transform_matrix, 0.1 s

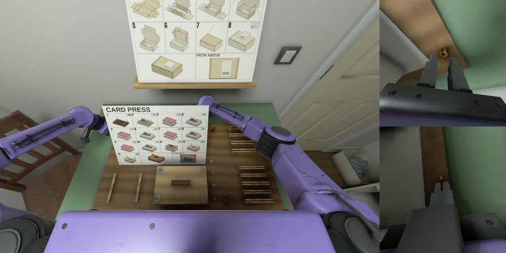R 577 67 33, -2 71 -70, 100 3 0, 2. L 508 388 50, 24 -20 -95, 64 77 0, 24. Base. Head 0 57. Camera 120 0 704, 54 0 -84, 0 -100 0
right matrix: -0.018 1.000 -0.018 0.577 0.705 0.026 0.709 0.067 0.709 0.000 -0.705 0.033; gripper: 0.002
left matrix: -0.734 0.636 0.237 0.508 0.605 0.771 -0.198 0.388 -0.309 -0.002 -0.951 0.050; gripper: 0.024
base: 0.000 0.000 0.000
head: 0.001 1.000

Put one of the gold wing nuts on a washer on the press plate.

right matrix: -0.019 1.000 -0.018 0.577 0.706 0.026 0.708 0.061 0.708 0.000 -0.706 0.045; gripper: 0.000
left matrix: -0.734 0.636 0.237 0.508 0.605 0.771 -0.198 0.388 -0.309 -0.003 -0.951 0.050
